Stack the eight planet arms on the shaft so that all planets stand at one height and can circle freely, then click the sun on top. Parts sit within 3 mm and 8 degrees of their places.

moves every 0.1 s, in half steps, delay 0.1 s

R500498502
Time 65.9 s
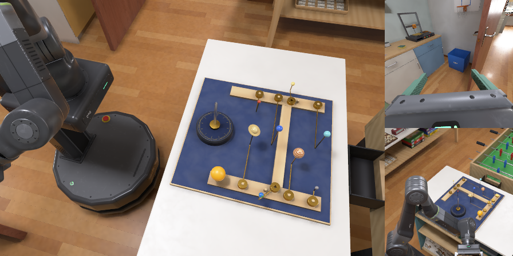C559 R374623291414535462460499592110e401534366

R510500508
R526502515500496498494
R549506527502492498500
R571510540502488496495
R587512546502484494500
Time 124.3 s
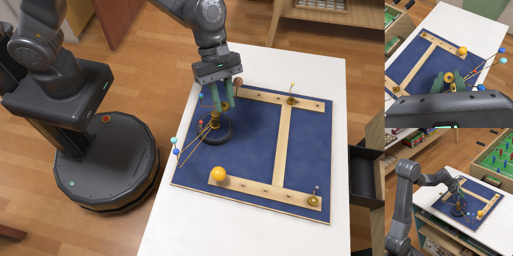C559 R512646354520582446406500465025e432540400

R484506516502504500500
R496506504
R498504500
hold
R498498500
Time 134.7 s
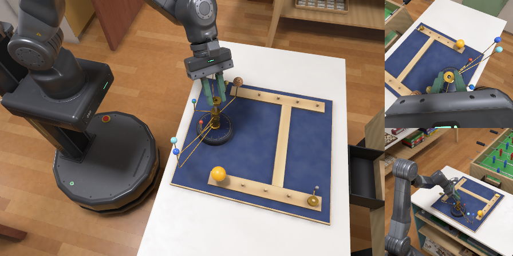C559 R510652358522582447408500461025e433540400

R496534500
R498538500
R498528500
R498514500500500498512
hold
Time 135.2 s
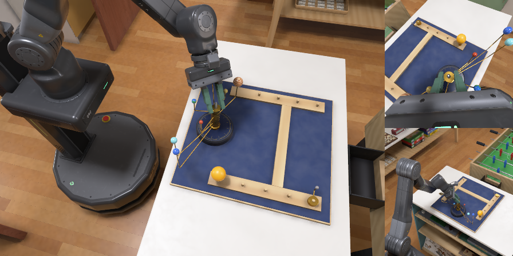C559 R510660358522582447408500461025e438543399

R498500500500500500500
hold
hold
hold
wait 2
R498482498
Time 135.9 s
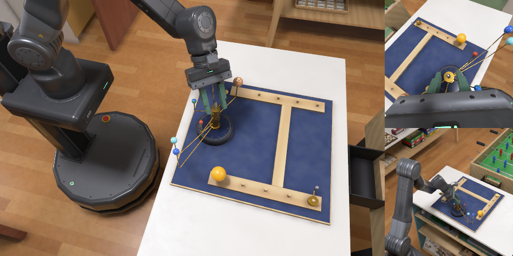C559 R510660358522582447408500461037e438543399

R504464494
R523456475
R547460455502500500500
R563482441502500502500
R573502434502500502494
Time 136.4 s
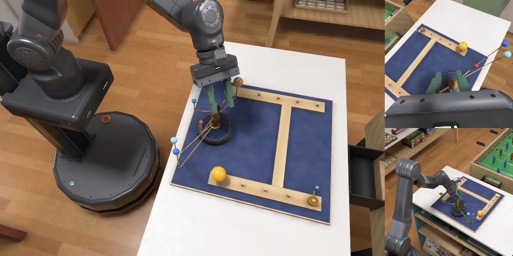C559 R519651349522583448408500461037e439544396

R574516432502500500500
R572522432502498500500
R571524434502498500500
R573526434502500500500
R573526434502500500500
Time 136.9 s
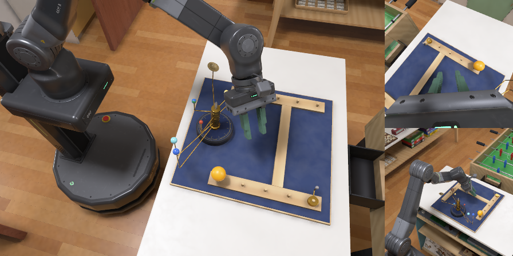C559 R538657332521584450408500461031e456558386

R573526434502498500500
R571524434502498500500
R570524432502500500500
R573526434502500500500
R571530436
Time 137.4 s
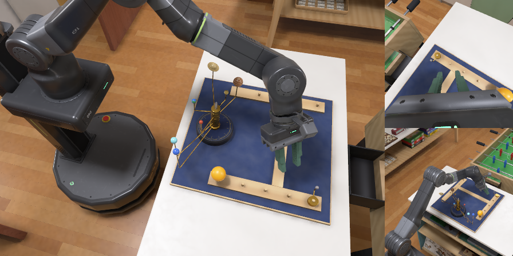C559 R560665311520586453408500461031e471581375

R567536440502498500500
R557542447
R537540465
R516532486
R504518496
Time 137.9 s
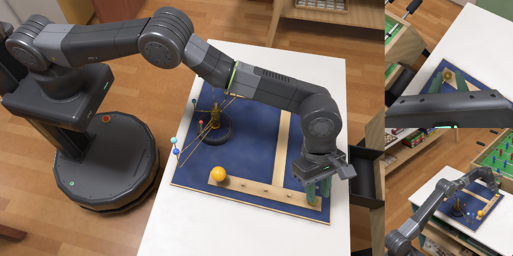C559 R573676300520587454408500460031e481609368

R500510500
hold
R498500502
hold
hold
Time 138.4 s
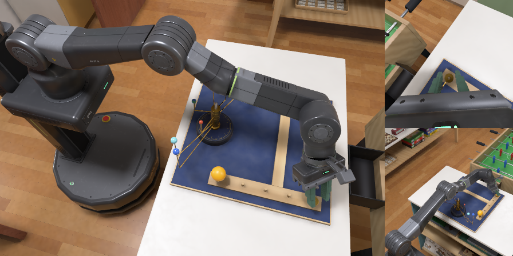C559 R573678299520587454408500460031e481610368

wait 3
R496496502
hold
R498498502
hold
hold
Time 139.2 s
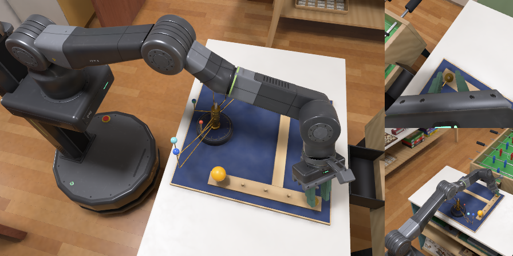C559 R573678300520587454408500460031e481610368

R498508502
R498520502
R498526502
R498522500
R498516500
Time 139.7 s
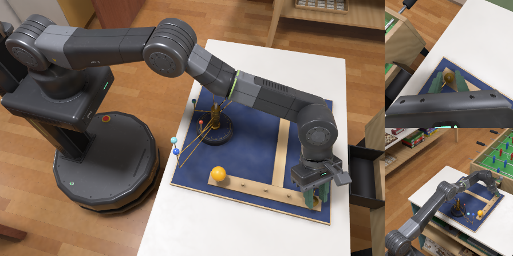C559 R573683300520587454408500460031e482612368

R498508500
R498502502
hold
hold
R498498502500500500469
hold
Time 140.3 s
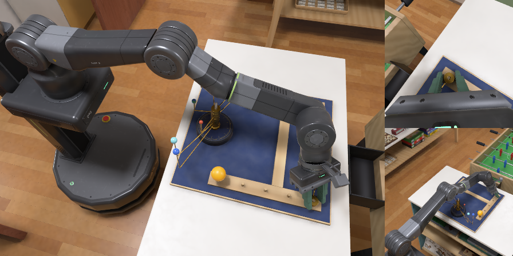C559 R573684300520587454408500460031e482613368

hold
hold
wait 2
R498480500
R494460502
R482438514500502500500
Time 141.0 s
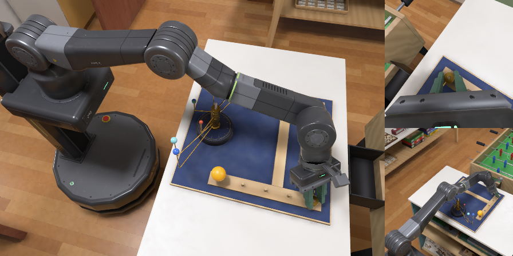C559 R573680300520587454408500460025e481611368

R467428529
R447432547500504500500
R431446560500504500500
R425458566500506500500
R423464566
